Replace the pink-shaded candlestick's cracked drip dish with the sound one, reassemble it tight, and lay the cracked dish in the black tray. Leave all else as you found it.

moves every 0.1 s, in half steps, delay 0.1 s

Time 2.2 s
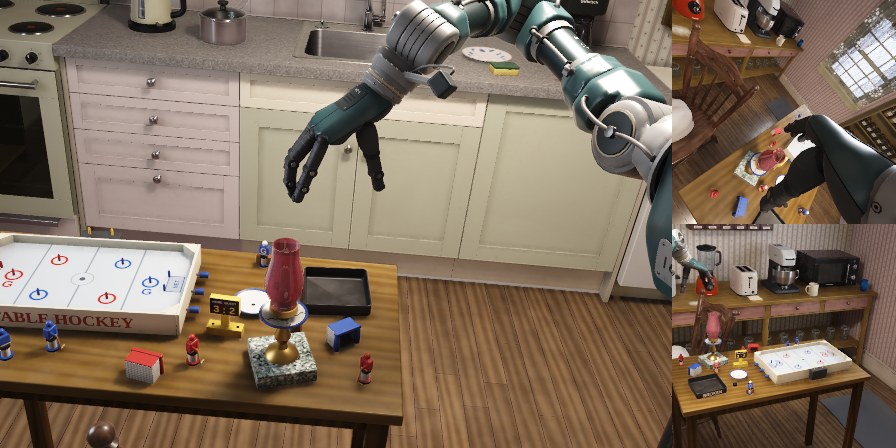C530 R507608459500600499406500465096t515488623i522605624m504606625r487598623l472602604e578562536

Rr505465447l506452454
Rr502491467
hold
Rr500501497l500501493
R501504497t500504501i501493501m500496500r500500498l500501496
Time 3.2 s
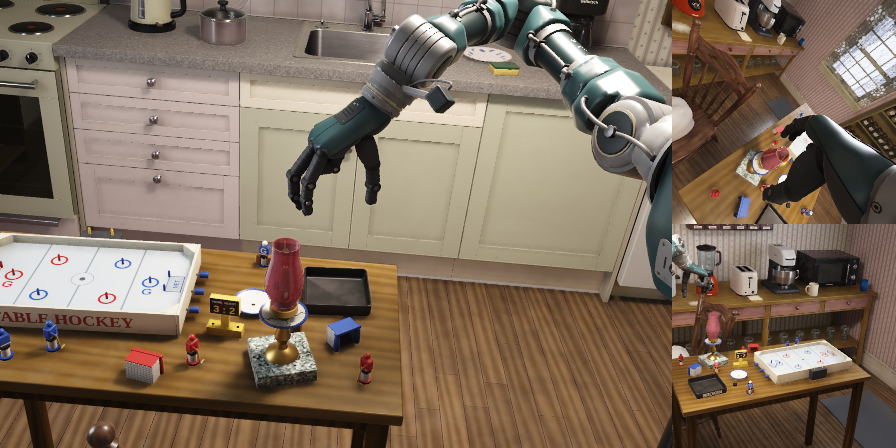C530 R507613459500600499406500465078t515500624i524590626m506594625r490540566l478539560e577564536

R501502497t500507500i500496500m501495500
Rt500505500i500497500m501495500
Rt500506500i500495500
Rt499500500i500499500m500499500
Rt499500500m500499500
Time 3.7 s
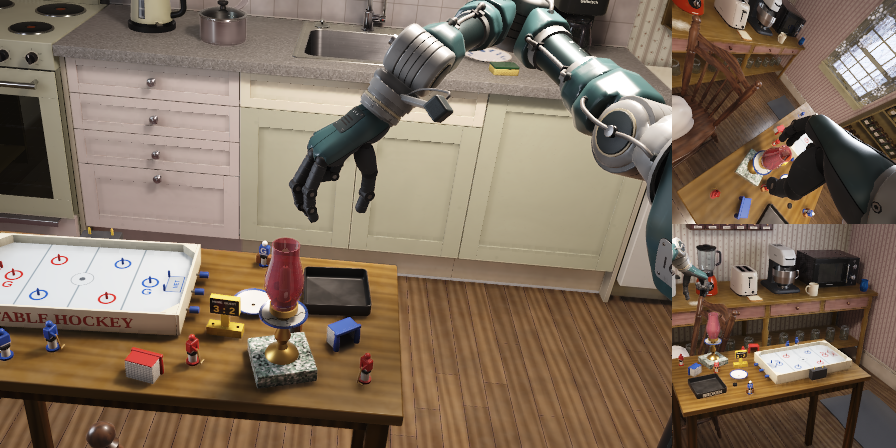C530 R507615459500600499406500465055t515512624i524582626m507583625r490540566l478539560e577565537

R504498496t500499500i500501500
hold
hold
hold
R500498496
R497496495499500503500
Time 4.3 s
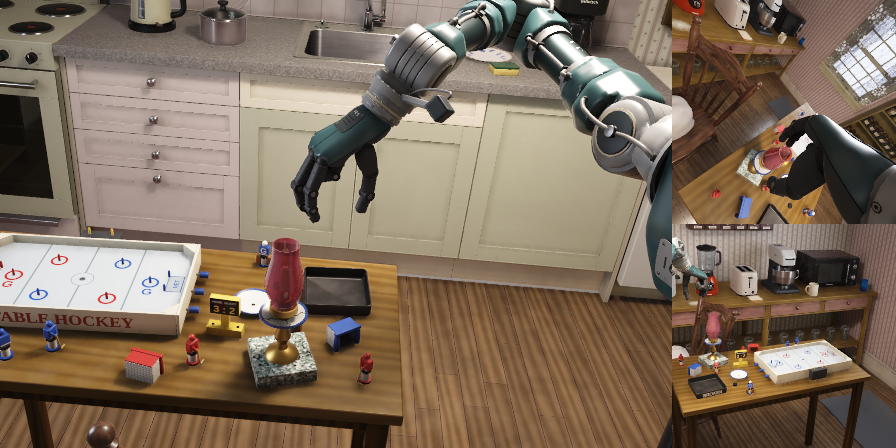C530 R508615459500600499406500465055t515512624i524582626m507582625r490540566l478539560e577565537

R490494494494502505500
R481490489488502508500
R472486485484502513500e503506501
R464480482481504516500e500506500
R459472480476504519500e500510500
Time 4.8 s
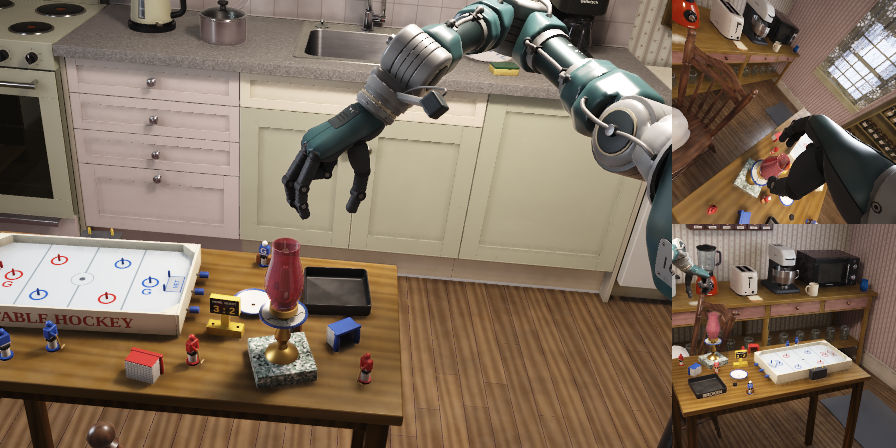C530 R503613457494599492406492467055t515512624i524582626m507582625r490540566l478539560e577567537

R454466476470504521500e503514505
R450462476466502526500e502518504
R449456474464500527500e500520504
R451448473461496529500e496522500
R454442471459494529500e496520502
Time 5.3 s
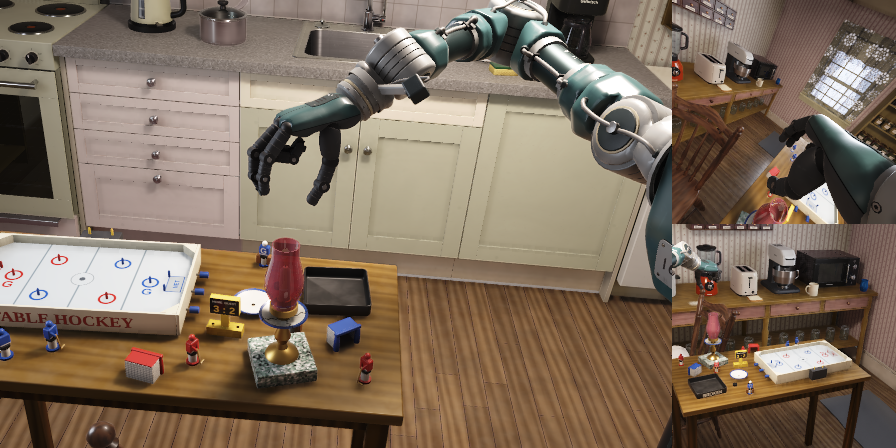C530 R490604450475591466410465475055t515512624i524582626m507582625r490540566l478539560e576572538

R462438472458488532500
R472436471461482533500
R483432470463478534500
R496434470467472537500
R513440469474464538500
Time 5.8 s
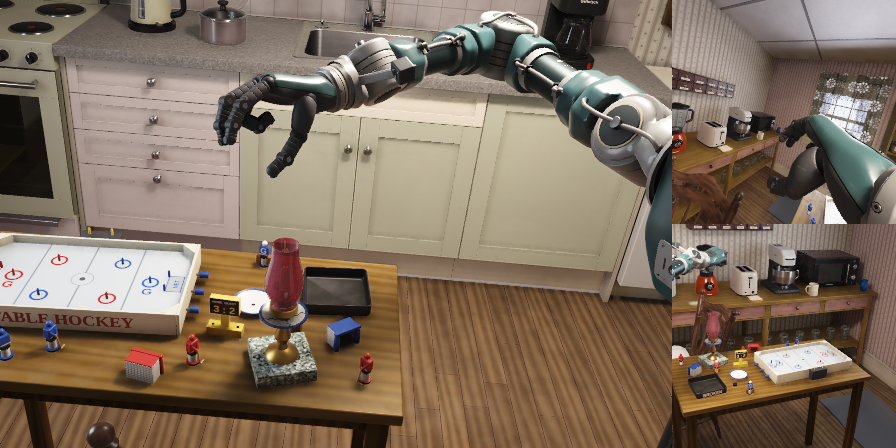C530 R480587442459562433427434483055t515512624i524582626m507582625r490540566l478539560e574579538

R530454470484458535500
R539472471496456531500
R545492473507454528500
R546510479516456523500e481520494
R544530485524458517500
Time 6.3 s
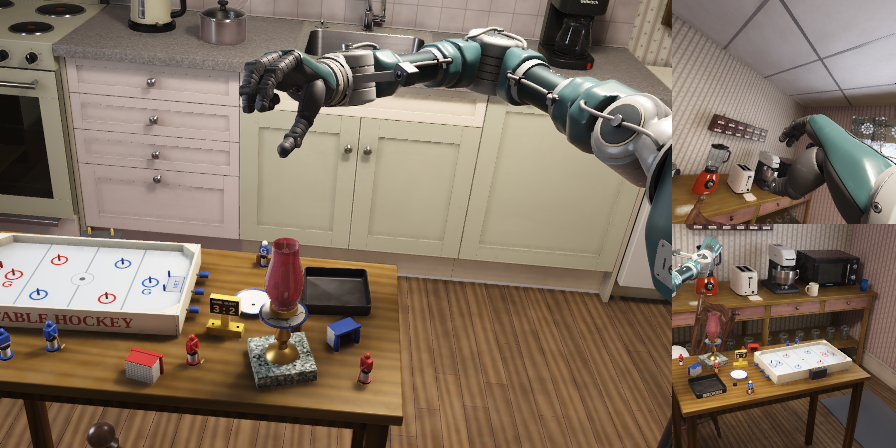C530 R488577435473544414458415469055t515512624i524582626m507582625r490540566l478539560e570586536

R540544491533462513500
R532558502540468509500e484508495
R524566513544474507500e487498496
R515568521547480504500e487498496
R506568530549486500500
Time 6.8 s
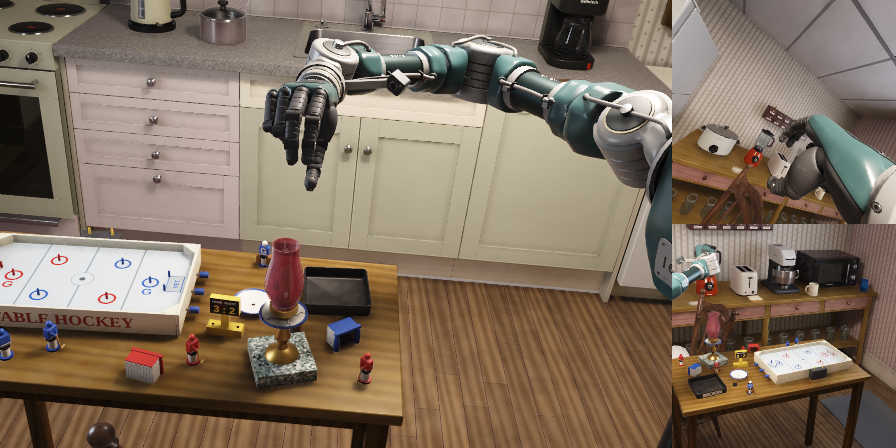C530 R498593436495570429484429431055t515512624i524582626m507582625r490540566l478539560e566588534

R496564538550492497500
R492560542548496498500
R487554547546502497500
R485546550544506498500
R484536548539508498500
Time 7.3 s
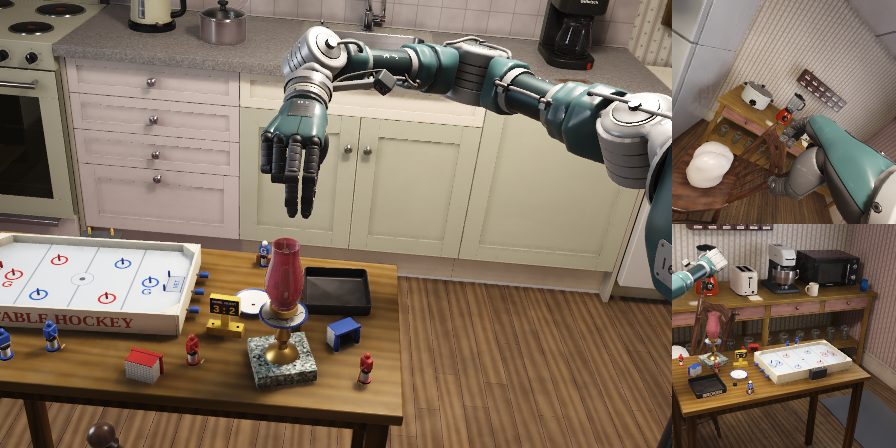C530 R496609447500592461486461409055t515512624i524582626m507582625r490540566l478539560e563589532

R483530547537508497500
R484524544532510497500
R487516538527510500500
R490510530521508501500
R492508524516506501500
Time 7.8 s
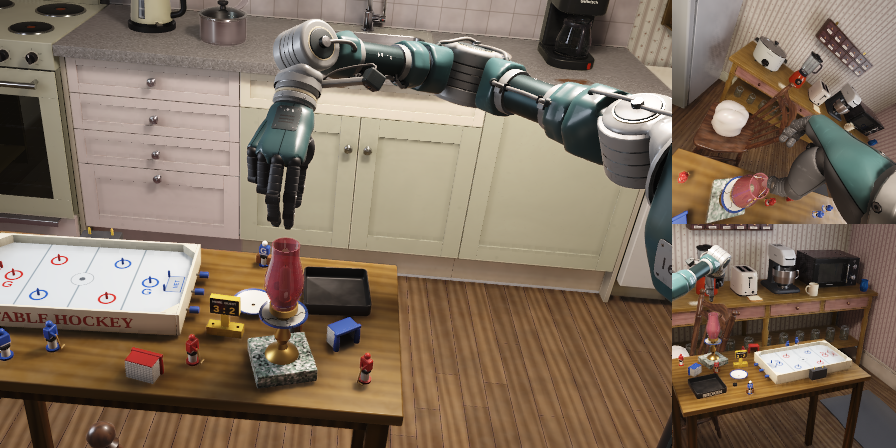C530 R492617460500600491478491403055t515512624i524582626m507582625r490540566l478539560e561589531

R495506516511504499500
R499502507506502499500
R503498501503502501500
hold
hold
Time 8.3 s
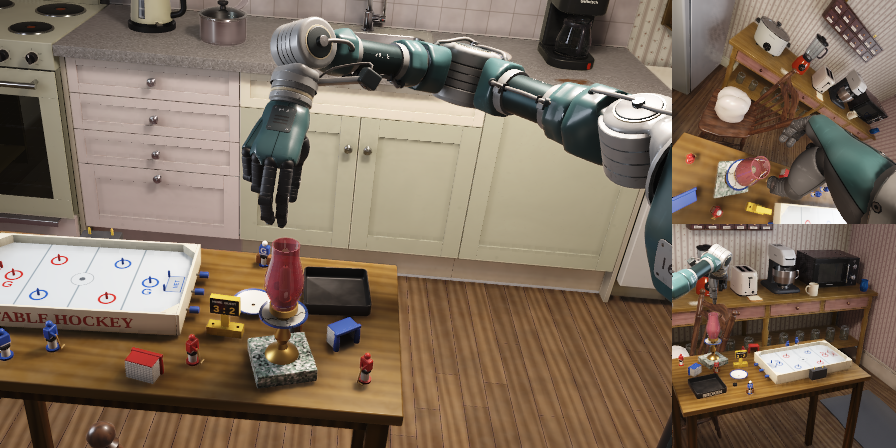C530 R490618464500600500474500403055t515512624i524582626m507582625r490540566l478539560e560589530

hold
R504512498
R504526500
R508544503
R511558504
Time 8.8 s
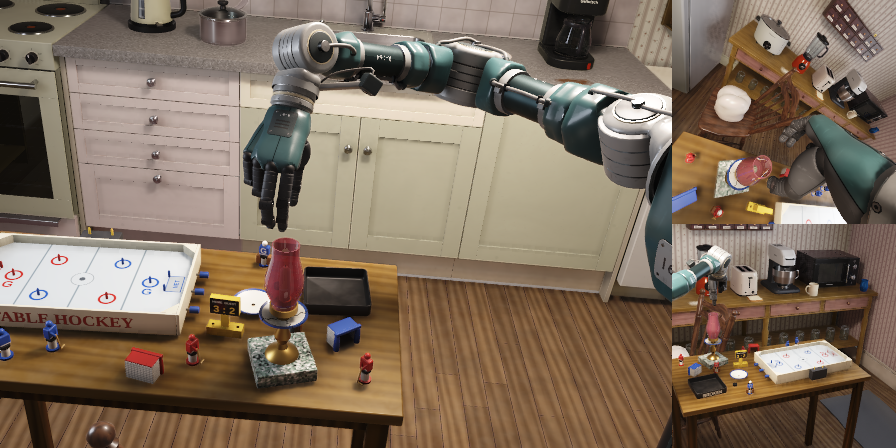C530 R490621465500600500474500403055t515512624i524582626m507582625r490540566l478539560e561589531

R511564504
R508560503
R504546500
R502530499
R502514499
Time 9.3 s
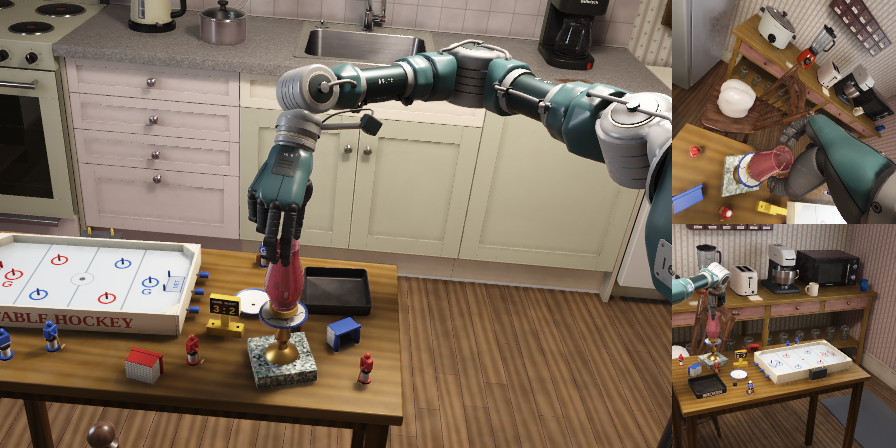C530 R492637466500600500474500403055t515512624i524582626m507582625r490540566l478539560e564590533

hold
hold
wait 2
R504500498t500503500i500497500m500497500
R504502498t500505500i500495500m500495500
Ri500495500m500495500
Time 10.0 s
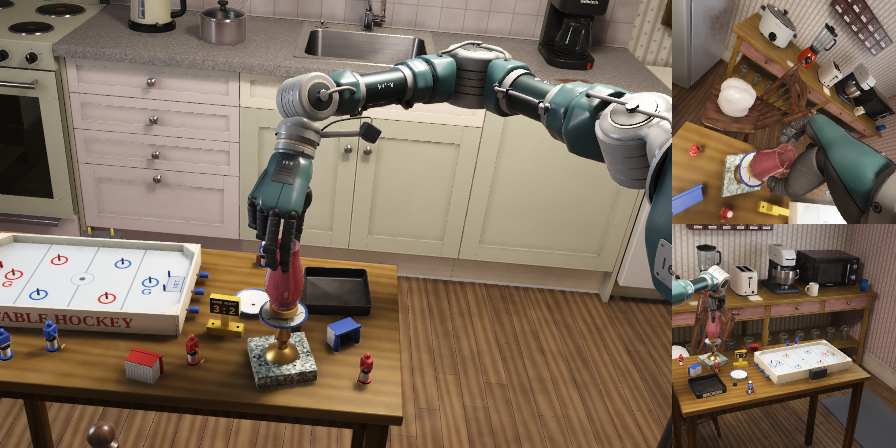C530 R492638466500600500474500404052t515513624i524581626m507580625r490540566l478539560e564590533

Rt500504500i500495500m500495500
Rt500504500i500495500m500495500
Rt500504500i500494500m500495500
Rt500504500i500494500m500495500
R502498499t500504500i500494500m500495500
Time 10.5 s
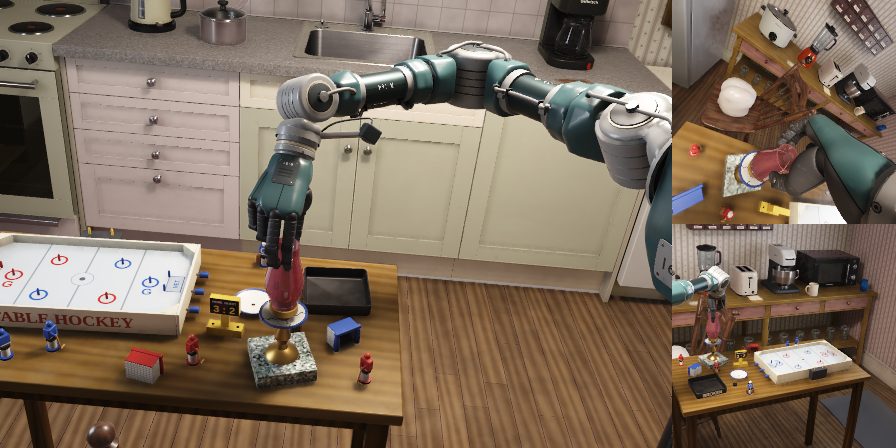C530 R492638466500600500474500404038t515520624i524572626m507573626r490540566l478539560e564590533

Rt500499500i500494500m499500500
Rt500505499i500497499m500498499
Rt501513497i499495498m500494497r500501498l501500498
Rt501520496i499493498m500491497r500500497
Rt501515497i499494498m500494498l501500497
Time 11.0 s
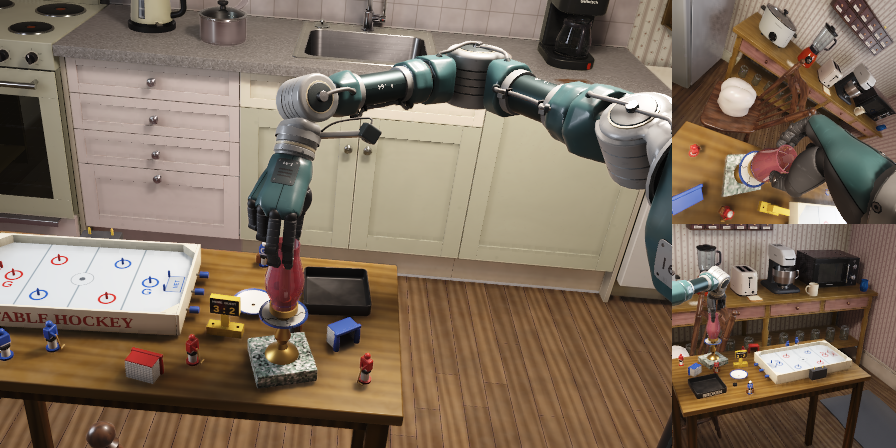C530 R492639466500600500474500404034t515521624i524569625m507571625r490540565l479539559e564590533

Ri499493498m499493498r500500497
Rr500500497l501500497
Rt501514497r500500497
hold
Rt501515497m500492498r500500497l500500498
hold
